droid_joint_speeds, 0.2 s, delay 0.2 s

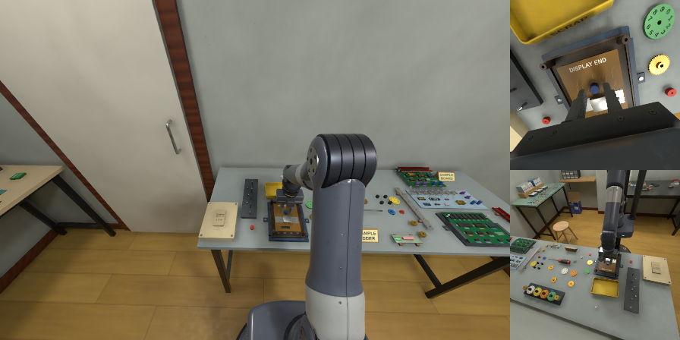R joints -2 41 89 0 49 2, 516 15 855, 1 0 -100, -1 -100 0, 33. Torso joints 469. Base. Camera 26 155 1504, 77 1 -64, 2 -100 0

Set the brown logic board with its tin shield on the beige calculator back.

[0.00, 0.02, 0.00, 0.00, -0.02, 0.00, 0.70, 0.000, 0.000, 0.000, 0.00]
